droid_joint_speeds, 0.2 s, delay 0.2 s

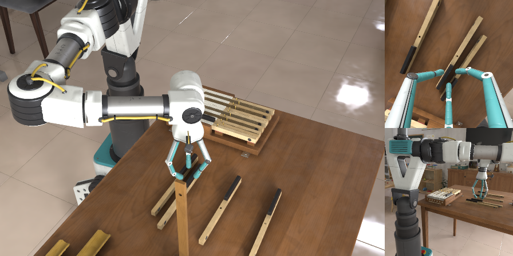R joints 106 89 -105 116 -93 84 35, 401 -401 795, 0 0 -100, -99 15 0, 36, tips 0 -21 202, 23 13 199, -23 13 200. Torso joints 245. Base. Camera 728 -1265 1764, -26 71 -66, 94 33 -2

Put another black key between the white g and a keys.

[-0.07, -0.02, -0.03, -0.02, -0.04, -0.09, 0.01, 0.79, 0.000, 0.000, 0.000, 0.000, 0.000, 0.000, 0.000, 0.000, 0.000, 0.000, 0.000, 0.000, 0.00]
